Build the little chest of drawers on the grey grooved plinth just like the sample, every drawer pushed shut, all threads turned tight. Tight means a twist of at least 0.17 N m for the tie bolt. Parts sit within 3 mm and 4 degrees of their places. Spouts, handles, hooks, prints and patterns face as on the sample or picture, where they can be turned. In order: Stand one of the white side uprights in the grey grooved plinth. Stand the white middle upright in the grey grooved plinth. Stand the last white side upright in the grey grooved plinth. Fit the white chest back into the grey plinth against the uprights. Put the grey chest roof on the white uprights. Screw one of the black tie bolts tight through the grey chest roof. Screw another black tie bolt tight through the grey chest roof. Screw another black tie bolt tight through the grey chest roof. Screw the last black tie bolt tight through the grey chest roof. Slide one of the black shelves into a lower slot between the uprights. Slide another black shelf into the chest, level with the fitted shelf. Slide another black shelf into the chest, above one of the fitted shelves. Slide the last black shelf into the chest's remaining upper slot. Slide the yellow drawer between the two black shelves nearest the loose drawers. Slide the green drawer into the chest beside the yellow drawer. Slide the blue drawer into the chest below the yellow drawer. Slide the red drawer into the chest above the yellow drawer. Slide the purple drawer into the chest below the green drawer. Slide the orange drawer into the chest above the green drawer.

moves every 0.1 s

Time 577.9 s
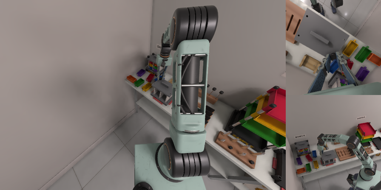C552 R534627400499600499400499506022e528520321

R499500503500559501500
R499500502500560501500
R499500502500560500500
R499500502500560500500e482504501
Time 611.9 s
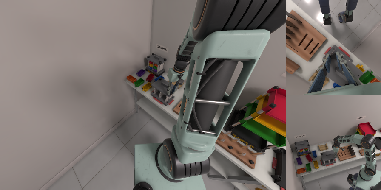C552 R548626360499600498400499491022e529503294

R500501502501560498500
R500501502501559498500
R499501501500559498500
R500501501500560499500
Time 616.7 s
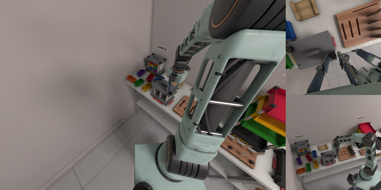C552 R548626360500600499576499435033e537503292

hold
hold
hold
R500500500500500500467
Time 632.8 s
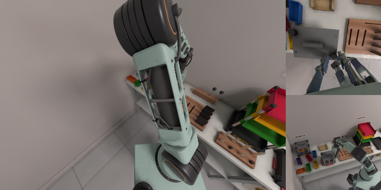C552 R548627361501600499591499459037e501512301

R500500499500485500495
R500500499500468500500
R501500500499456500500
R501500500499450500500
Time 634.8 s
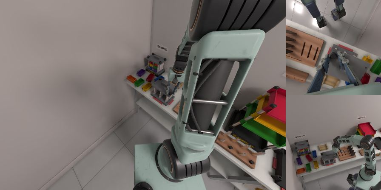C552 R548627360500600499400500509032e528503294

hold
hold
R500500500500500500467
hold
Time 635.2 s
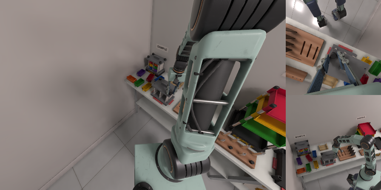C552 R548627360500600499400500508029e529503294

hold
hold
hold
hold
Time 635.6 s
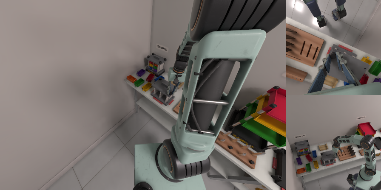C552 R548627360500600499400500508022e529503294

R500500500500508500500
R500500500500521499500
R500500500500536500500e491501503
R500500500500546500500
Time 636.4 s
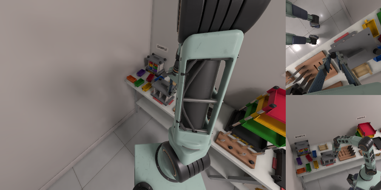C552 R549627360500600499459501591023e523504296

R498501500501539500500
R498501500500521500500
hold
hold
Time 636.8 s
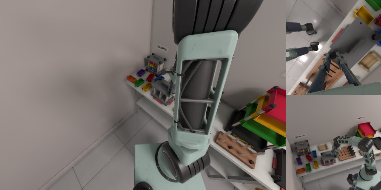C552 R548627360500600499484501599022e521504296

R499501501500502500515
hold
hold
R500500500
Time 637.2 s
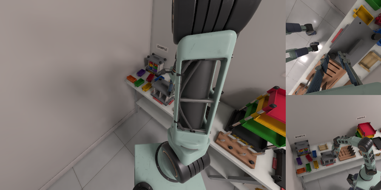C552 R548627360500600499485501599038e521504296

hold
hold
hold
R500492500
R501482500
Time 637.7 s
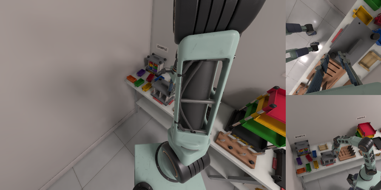C552 R548625360500600499485501599038e521504295

R505469500500499500500
R511463500500497500500
R527474500500493500500
R543492502500490500500
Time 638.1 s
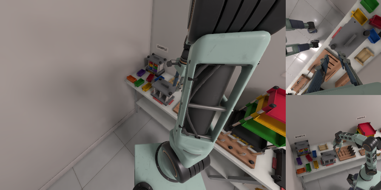C552 R556613361500600500478500598038e525501289

R552502503499488500500
R553504502499488500500
R552504502500488500500
R552504502500487499500
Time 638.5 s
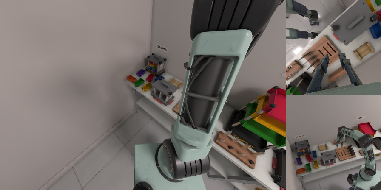C552 R579614362499600499461501592038e531505298

R552504502500487499500
R551503502500488500500
R552503503501488500500
R552503502501488499500e524516520
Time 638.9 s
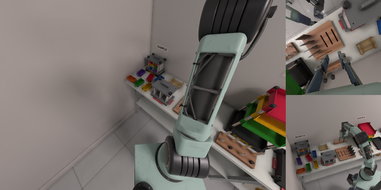C552 R601616363499600499445500583038e541510308

R551503502500488499500
R550503503500488499500
R550504506500489500500
R550504510500490500500
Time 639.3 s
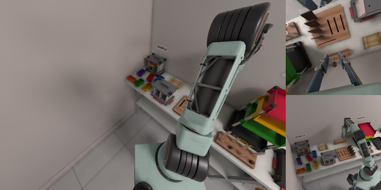C552 R623617365499600499431500573038e554519316

R541504519501494499500
R532504524501498499500
R518507518
R509510509
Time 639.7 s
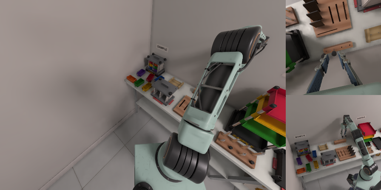C552 R635620372499600499429500570038e566531322

R502506503501500499500
hold
hold
hold
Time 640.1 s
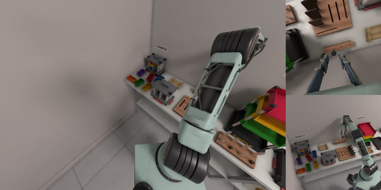C552 R635621373500600500429500570038e566532323

hold
R500505501
R499510501
R499515501
R499516501
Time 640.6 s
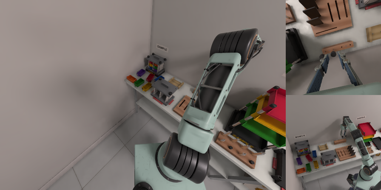C552 R635625373500600500429500570038e566533323

R500514500
R500510500
hold
hold
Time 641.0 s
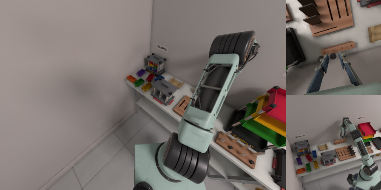C552 R635629373500600500429500570038e567534324

hold
R501500500500500500462
hold
hold
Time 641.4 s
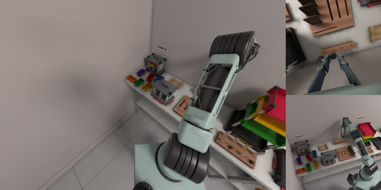C552 R635629373500600500429500570024e567534324

hold
hold
hold
hold
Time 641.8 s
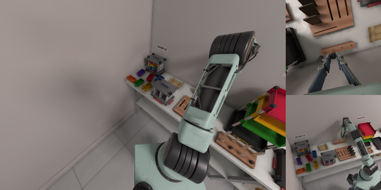C552 R635629373500600500429500570022e567534324

hold
R500496500
R499487499
R499475499
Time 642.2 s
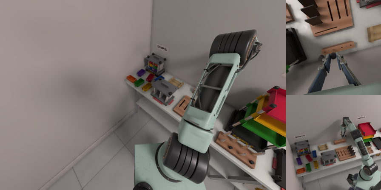C552 R635626373500600500429500570022e567533324

R500462500
R495457500
R486456500
R474462501
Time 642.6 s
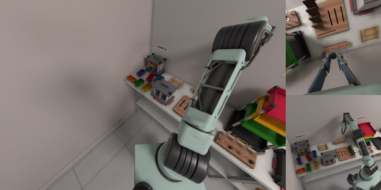C552 R631607373500600500429500570022e564527320

R463467501
R457472501
R456473501
R456475501500496500500e471481486
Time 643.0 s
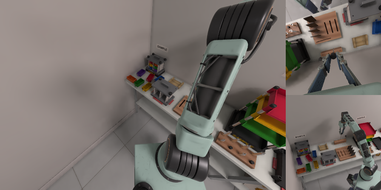C552 R613595374500600500428500570022e552517314

R455477502500488500500e473482485
R455483503499476501500
R457490505499463501500
R460496506499455501500
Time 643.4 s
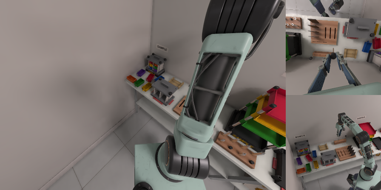C552 R594589376500600500406500533022e542510306

R460497506499451500500
R460497506499450500500
R459497506500449500500
R460497506500450501500
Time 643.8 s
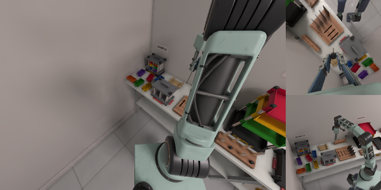C552 R576588378501600500408501460022e538506300

R460496506499450501500
R460497506499450500500
R459497506500449500500
R459496506500450501500
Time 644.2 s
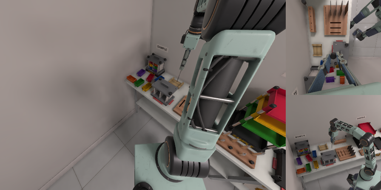C552 R559586381501600500461500408022e536504297

R460497506500450501500
R460497506500449500500
R460497505500449500500
R460496506499450500500
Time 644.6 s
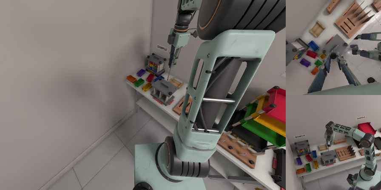C552 R542585383500600500535500406022e534504296

R461497506499451501500
R462497506500453501500
R467498505500458501500
R472501504500465500500
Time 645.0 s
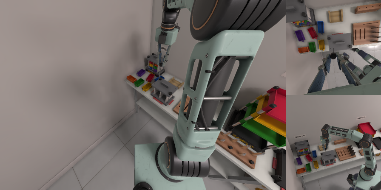C552 R526584385500600500585500448022e532505298

R478506503500473500500
R486509502500483501500
R495512501500492501500
R499511501
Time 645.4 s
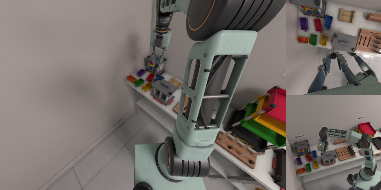C552 R521588386499600499595501468022e531505300

hold
hold
hold
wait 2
R500505501500500499500
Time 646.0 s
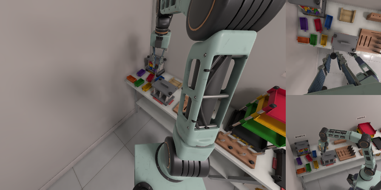C552 R521589386499600500595501468022e531505300

R500511502
R500515503
R500516502
R500515501501500500500
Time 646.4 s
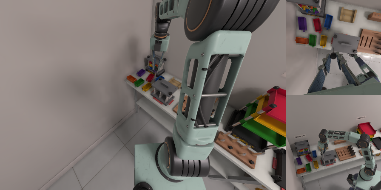C552 R521594387500600499595500468022e531506302

R500513500e496500501
R500510500
R500509500
hold
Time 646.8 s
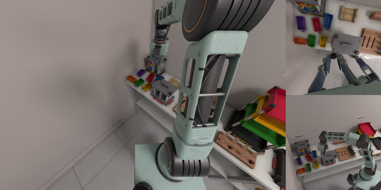C552 R521599387500600500595500468022e530507302

hold
R500500500
hold
R500501500
R500508500
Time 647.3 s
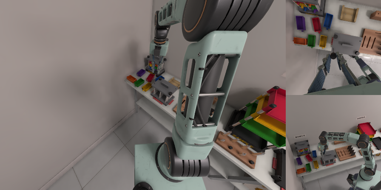C552 R521600387500600500595500468022e530507302

R500517500
R500531500
R500540501
R500541501
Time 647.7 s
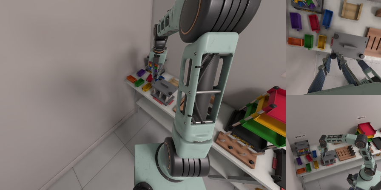C552 R521614387500600500595500468022e530509306

R500536500
R500527499
R500518500
R500512500
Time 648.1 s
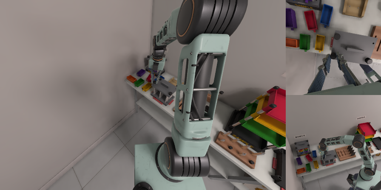C552 R521625387500600500595500468022e530511310

R500510500
hold
R500502501
hold
hold
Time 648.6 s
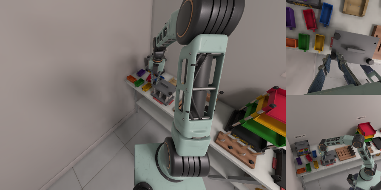C552 R521627387500600500595500468022e530512312

R500502501501517500500
R500502501501535500500
R499502501501549500500
R499502501501556500500
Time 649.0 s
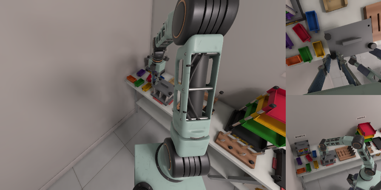C552 R521627387500600500564500423022e528512311

R499502500501560501500e483501499
R499502500501561501500
R499502500501561500500
R499501500501560500500
